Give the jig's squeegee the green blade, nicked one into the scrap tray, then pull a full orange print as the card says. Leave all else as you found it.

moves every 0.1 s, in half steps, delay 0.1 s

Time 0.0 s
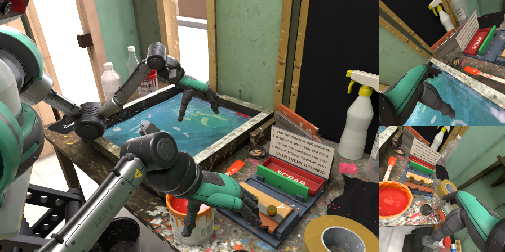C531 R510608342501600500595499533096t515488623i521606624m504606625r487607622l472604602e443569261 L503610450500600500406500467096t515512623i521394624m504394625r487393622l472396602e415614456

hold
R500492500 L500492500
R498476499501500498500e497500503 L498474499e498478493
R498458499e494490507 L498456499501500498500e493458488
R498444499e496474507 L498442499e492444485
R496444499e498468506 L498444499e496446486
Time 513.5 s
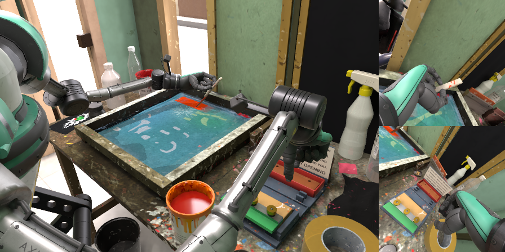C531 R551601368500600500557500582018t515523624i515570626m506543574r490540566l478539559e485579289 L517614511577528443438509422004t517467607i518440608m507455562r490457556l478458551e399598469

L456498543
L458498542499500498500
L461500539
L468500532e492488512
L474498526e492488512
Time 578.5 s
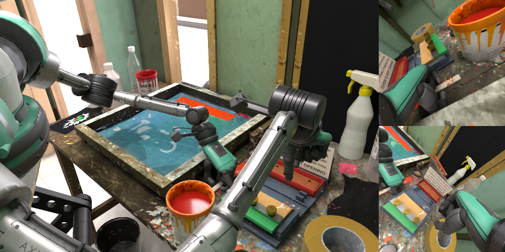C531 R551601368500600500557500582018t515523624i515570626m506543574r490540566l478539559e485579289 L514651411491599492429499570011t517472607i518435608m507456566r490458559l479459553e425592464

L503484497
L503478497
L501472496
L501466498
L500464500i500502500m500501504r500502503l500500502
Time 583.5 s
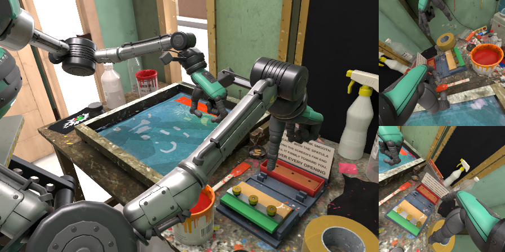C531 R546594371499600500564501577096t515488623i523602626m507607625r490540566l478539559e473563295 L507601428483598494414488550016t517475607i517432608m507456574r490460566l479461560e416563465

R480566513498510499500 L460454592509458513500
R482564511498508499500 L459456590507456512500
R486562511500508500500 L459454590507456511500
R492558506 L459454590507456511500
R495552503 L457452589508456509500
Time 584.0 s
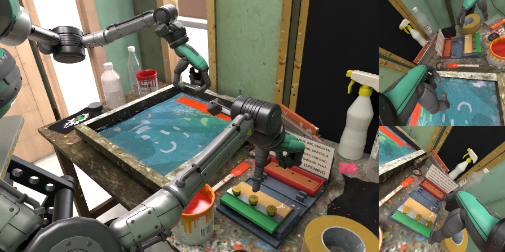C531 R542611374499600499570501571096t515488623i523602626m507607625r490540566l478539559e468570296 L496589451475597492404477513016t517475607i517432608m507456574r490460566l479461560e405556476

R499536502 L455452589507454506500
R500524500 L455452589507454506500
R500512500 L453454588507454506500
L454452584507454504500
L459456575508458502500
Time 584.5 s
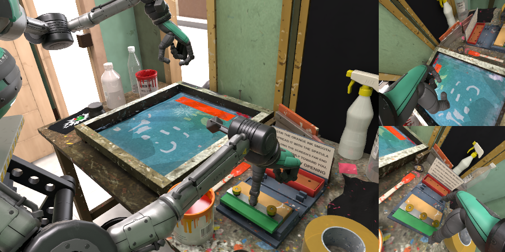C531 R541620375499600499571501571096t515488623i523602626m507607625r490540566l478539559e466572297 L484576475474596487408471472016t517475607i517432608m507456574r490460566l479461560e393547483

L464464564506464502500
L474474546504474501500
R501498498 L483484530504482501500
L494492515
hold
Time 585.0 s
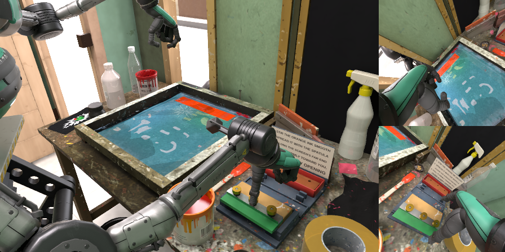C531 R541620375500600499571501571096t515488623i523602626m507607625r490540566l478539559e466572297 L476568489478596484421473445016t517475607i517432608m507456574r490460566l479461560e386540486

L500500500500500500500
hold
hold
hold
Lt500502504i499496506m499500504
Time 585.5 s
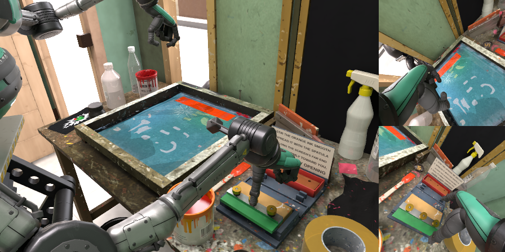C531 R541620375499600499571501571096t515488623i523602626m507607625r490540566l478539559e466572297 L476568490478596484422473444016t517475607i517432608m507456574r490460566l479461560e386540486

Lt500512513i500485515m499496522
Lt500525517i503472516m498473543
Lt500531512i504471509m499448544
Lt499525503i505483502m499445526
Lt498513499i504492499m503463507
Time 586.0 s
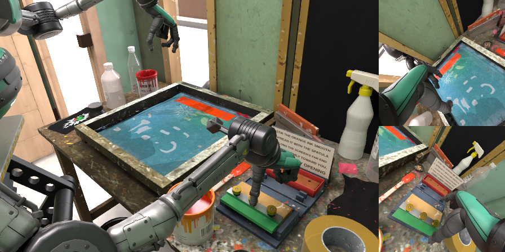C531 R541620374500600499571501571096t515488623i523602625m507607625r490540566l478539559e466572297 L476568490478596484422473444067t517499624i519403626m504431618r490460566l479461560e386540486

Lm502484500
hold
Li501499500e499492502
Le494476507
Le488460511
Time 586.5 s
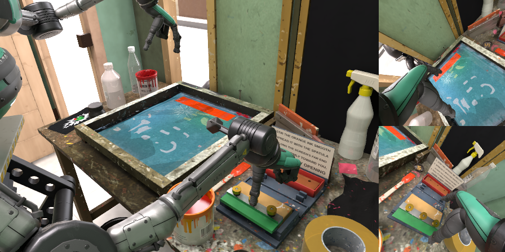C531 R541620374499600499571501571096t515488623i523602625m507607625r490540566l478539559e466572297 L476568490478596484422473444096t515512623i523395624m506394626r490460566l479461560e386540487

Le488456511
Le493462508
Le494464507
Le494468505
L500498500500500500500e497474503
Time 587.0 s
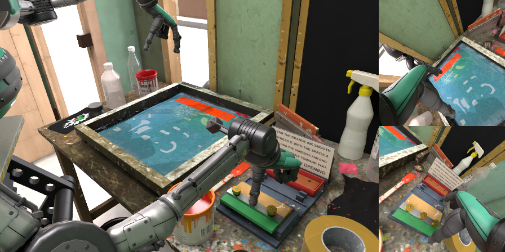C531 R541620375499600499571501571096t515488623i523602625m507607625r490540566l478539559e466572297 L476568490478596484422473444096t516512623i524395625m506394626r490460566l479461560e383530489

Le497474503
hold
Le498486501
hold
hold
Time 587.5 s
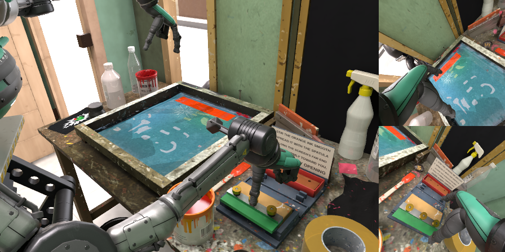C531 R541620375499600499571501571096t515488623i523602625m507607625r490540566l478539559e466572297 L476568490477596484422472444096t516512623i524395625m506394626r490460566l479461560e383524490

hold
Re506494495 L498500499
R499500502e517480484
Re528466477
Re531460474
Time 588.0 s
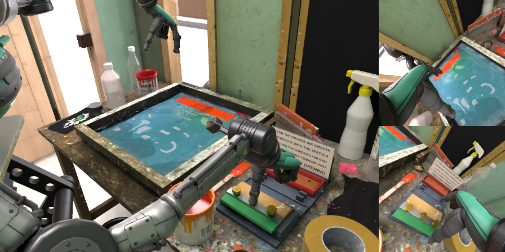C531 R541620375500600499571501571096t515488623i523603625m507607625r490540566l478539559e467570296 L476568490478596484422473444096t516512623i524395625m506394626r490460566l479461560e382524490

Re530458477
R498500499e528458481
Re527456485
R498500499499500502500e529456488 L500500500
Re523462492
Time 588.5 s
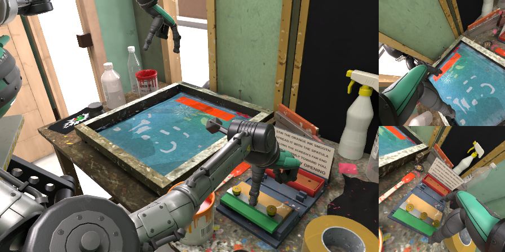C531 R541620375500600499571501571096t515488623i523603625m507607625r490540566l478539559e475559290 L476568490478596484422473444096t516512623i524395625m506394626r490460566l479461560e382524490

hold
hold
hold
hold
hold
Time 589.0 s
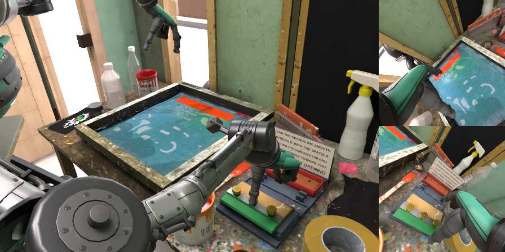C531 R541620374499600499571501571096t515488623i523603625m507607625r490540566l478539559e478554289 L476568490478596484422473444096t516512623i524395625m506394626r490460566l479461560e382524490

hold
hold
hold
hold
hold
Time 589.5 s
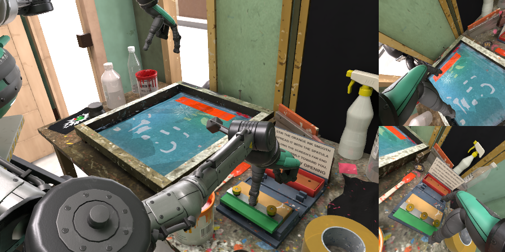C531 R541620375499600499571501571096t515488623i523603625m507607625r490540566l478539559e478554289 L476568490478596484422473444096t516512623i524395625m506394626r490460566l479461560e382524490

hold
hold
hold
hold
hold
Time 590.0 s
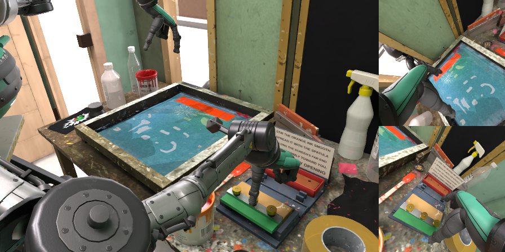C531 R541620375499600499571501571096t515488623i523603625m507607625r490540566l478539559e478554289 L476568490478596484422473444096t516512623i524395625m506394626r490460566l479461560e382524490

hold
hold
hold
hold
hold
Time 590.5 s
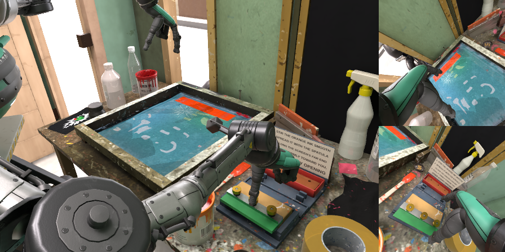C531 R541620375499600499571501571096t515488623i523603625m507607625r490540566l478539559e478554289 L476568490478596484422473444096t516512623i524395625m506394626r490460566l479461560e382524490

hold
hold
hold
hold
hold
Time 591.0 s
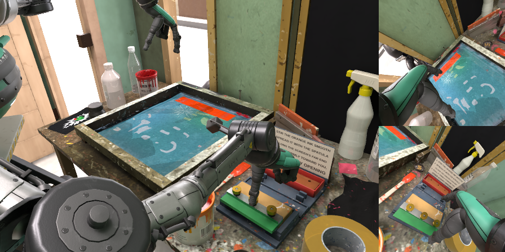C531 R541620375499600499571501571096t515488623i523604625m507607625r490540566l478539559e478554289 L476568490478596484422473444096t516512623i524395625m506394626r490460566l479461560e382524490

hold
hold
hold
hold
hold
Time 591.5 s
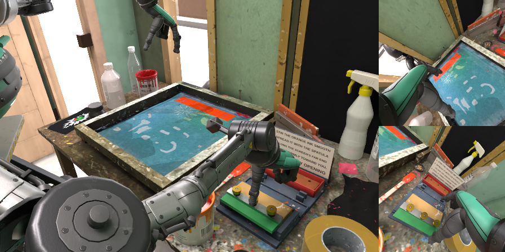C531 R541620375499600499571501571096t515488623i523604625m507607625r490540566l478539559e478554289 L476568490478596484422473444096t516512623i524395625m506394626r490460566l479461560e382524490

hold
hold
hold
hold
hold
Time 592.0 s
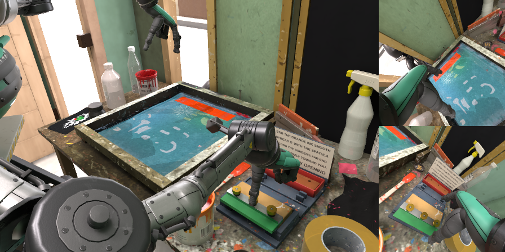C531 R541620375499600499571501571096t515488623i523604625m507607625r490540566l478539559e478554289 L476568490478596484422473444096t516512623i524395625m506394626r490460566l479461560e382524490

hold
hold
hold
hold
hold
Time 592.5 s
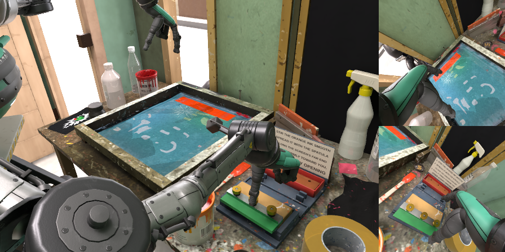C531 R541620375499600499571501571096t515488623i523604625m507607625r490540566l478539559e478554289 L476568490478596484422473444096t516512623i524395625m506394626r490460566l479461560e382524490

hold
hold
R500512500
R500530500
R501552498
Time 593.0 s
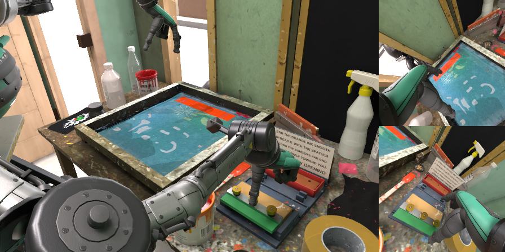C531 R541620375499600499571501571096t515488623i523604625m507607625r490540566l478539559e478555290 L476568490478596484422473444096t516512623i524395625m506394626r490460566l479461560e382524490

R501564496
R501564498
R500554500
R500536500
R500520500
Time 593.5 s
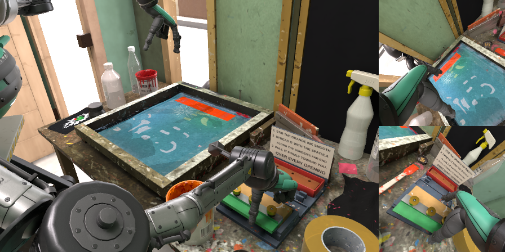C531 R541635374499600499571502571096t515488623i523604625m507607625r490540566l478539559e476560294 L476568490478596484422473444096t516512623i524395625m506394626r490460566l479461560e382524490

R500508500e502498501
Re504496499
hold
hold
R500500500t500508502i500498501m500498500
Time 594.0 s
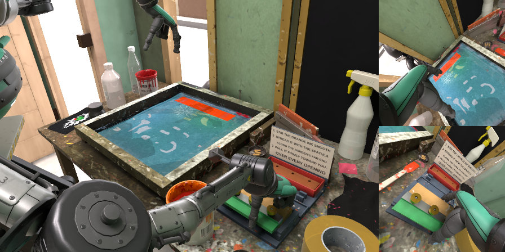C531 R541638374499600499571501571096t515488623i523604625m507607625r490540566l478539559e476560295 L476568490478596484422473444096t516512623i524395625m506394626r490460566l479461560e382524490

Rt500510502i500492501m500492500
R500502500t500509501i500490500m500488500
R500504500t500501500i500497499m500490500
Rt500514502i500497501m500498500r500500499l500500499
R498502499t501536501i499488503m500490500r500500497l501501498
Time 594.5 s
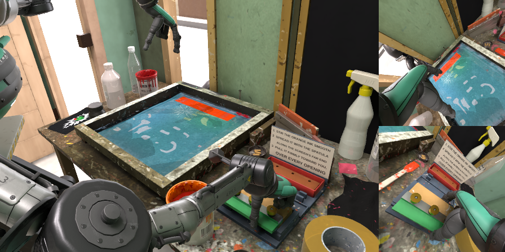C531 R542638374499600499571501571089t515494624i523598625m507597625r490540566l478539559e476560296 L476568490478596484422473444096t516512623i524395625m506394626r490460566l479461560e382524490

Rt503556494i499476503m499479499l501500497
Rt504559490i498470502m499473498r500500497l501501497
Rt504559488i498467500m499471497r500500497
Rr500500497l500500498
Rt505559488r500500497l500500498
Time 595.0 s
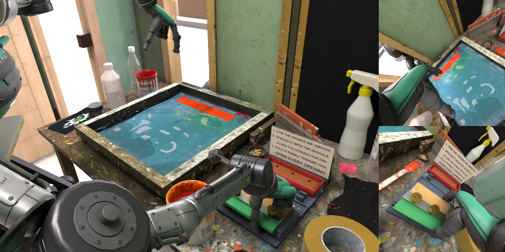C531 R541638374499600499571501571084t515499625i523598626m506598625r490540562l479540556e476560295 L475568490478596484422473444096t516512623i524395625m506394626r490460566l479461560e382524490

Rr500500497l500500498 Lt499495501i500502500m500501499
R500500500t505559488r500501497l500501498 L502500499t499489502i500507501m500506500
R502496501l500501498 L505500497t500485501i500511500m500512500
R502482501l500501498 L509500492t500488500m500513500
R502462501r499501499 L512500489t500491499i500504498m500512500
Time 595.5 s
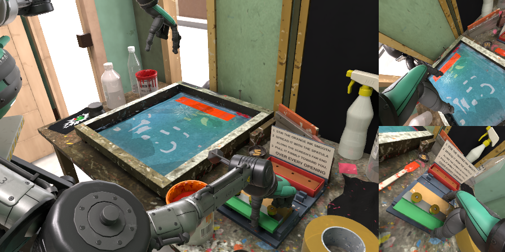C531 R541638374499600499571501571084t515499625i523598626m506598625r490541558l478541552e476560295 L476568490478596484422473444084t515501625i523404627m506400625r490460566l479461560e383524490

R500434500l500501499 L513498485t500490500i500506499m500512500
R500412500r500501499 L513498485i500511500m500512500
R497398503r500501499 L513498485t500494500i500512500m500511500
R494394507502500499500r500501499 L513500485t500497500i500506500m500505500
R485402523506502493500e508470479 L515500486t500497500i500505500m500504500
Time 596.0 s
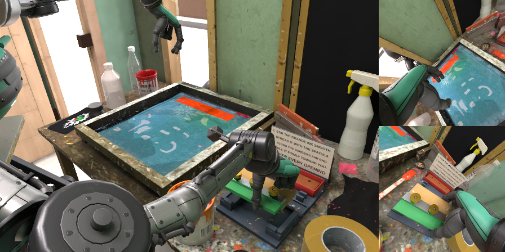C531 R541622374500600499571501571084t515499625i523598626m506598625r490542556l478542551e478555290 L480568486478596484422473444053t515487625i523418625m506420625r490460566l479461560e387526489

R472418544510502488500 L515500486t500497500
R459438567516502482500r500501500 L515500486t500499500i500501500m500501500
R451452581521504477500 L513500485t500493499i500503499m500504499r500500499l500500499
R444460590524504476500 L513498485t500498500i500501500m501500500r499500500l500501500
R444462592523504473500 L514498487m500499500l500500501
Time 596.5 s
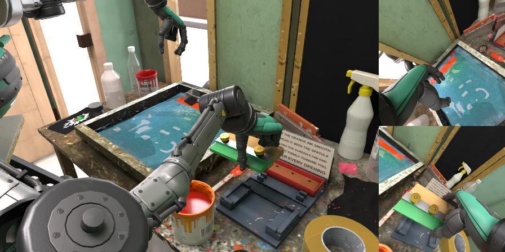C531 R534603388513599510571484568084t515499625i523598626m506598625r490543556l478542551e478554288 L483568483477596484422472444045t515483624i523423625m506424625r490460566l479461559e391527489

R444466592523504471500 L515500486l500500501
R443468594526504470500 L515500486t500501500
R445474594531504465500e461562555 L515500486r501500500
R445480594535506460500e446568561 L513498485
R444488592538506457500e432570567 L513500485
